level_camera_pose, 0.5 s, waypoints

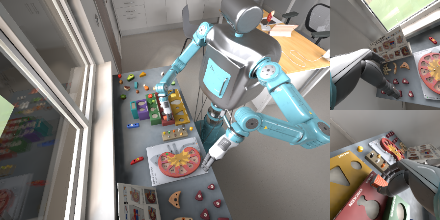R -14 959 680, -1 100 0, 22 0 -98, 23, tips 14 27 124, 24 65 126, 6 65 125. L 176 658 253, 0 100 0, 74 0 68, 96, tips 15 12 123, 21 -106 124, 4 -106 125. Base. Camera 1032, -3 79 61, 100 4 0
R497740420499600500522500402023t500500500i500500500m500500500 L544664313500600500574500568096t500500500i500500500m500500500 B500500500

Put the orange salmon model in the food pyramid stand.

R496741420499600500514500401008t501513497i499493498m499496499
